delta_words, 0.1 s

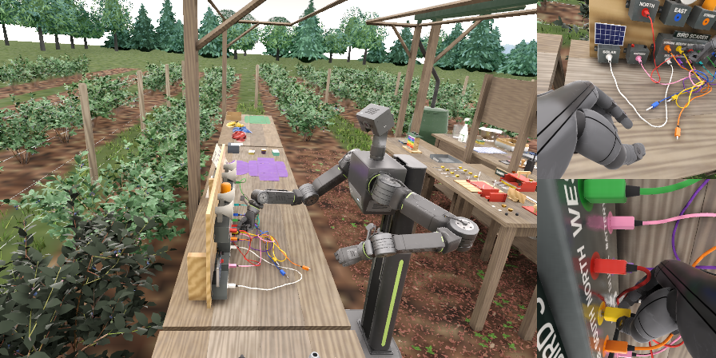R -109 829 1476, -61 25 -75, 16 97 19, 0, tips 7 32 103, 13 50 106, 6 38 52, -9 36 47, -18 35 43. L 318 717 1131, 1 66 75, 97 -18 15, 11, tips 13 -22 104, 13 -56 105, 5 -36 62, -8 -33 55, -18 -33 50. Base. Camera 1739, 2 35 94, 100 -5 0

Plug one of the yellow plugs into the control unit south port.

R left 10 near 1 tipaway 0t508525488i505471485m500500500r500500500l500499500 L left 1 tipaway 0 open 1t500500500i500500500m499500500l500500500 B500500500
